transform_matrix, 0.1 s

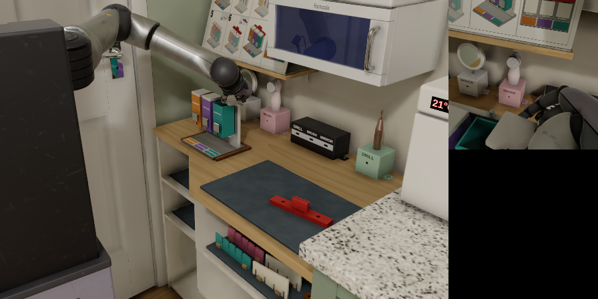R 216 -643 927, 66 -3 -75, -4 -100 0, 26, tips 13 12 105, 13 64 105, 5 38 53, -8 36 47. Base. Camera -837 43 1365, 77 -48 -43, -53 -85 -1
matrix: 0.752 -0.039 0.658 0.216 -0.029 -0.999 -0.026 -0.643 0.658 0.000 -0.753 0.927; gripper: 0.026; thumb: 0.013 0.012 0.105; index: 0.013 0.064 0.105; middle: 0.005 0.038 0.053; ring: -0.008 0.036 0.047
base: 0.000 0.000 0.000

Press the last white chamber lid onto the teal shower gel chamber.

matrix: 0.751 0.071 0.656 0.253 0.053 -0.998 0.047 -0.638 0.658 -0.001 -0.753 0.922; gripper: 0.011; thumb: 0.015 0.036 0.099; index: 0.016 0.042 0.099; middle: 0.005 0.037 0.053; ring: -0.008 0.035 0.047
